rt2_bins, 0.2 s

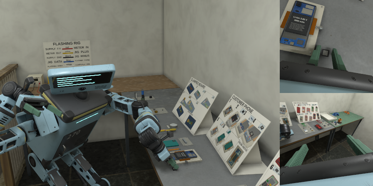R 376 -378 1171, 95 6 -30, 17 -92 35, 110. L 706 50 827, 43 45 -79, 72 -70 -1, 31. Base. Camera 1224 -974 1540, -55 79 -29, 83 56 -3

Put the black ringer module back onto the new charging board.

0 128 128 128 128 128 128 0 129 128 123 128 128 128 182 128 128 128
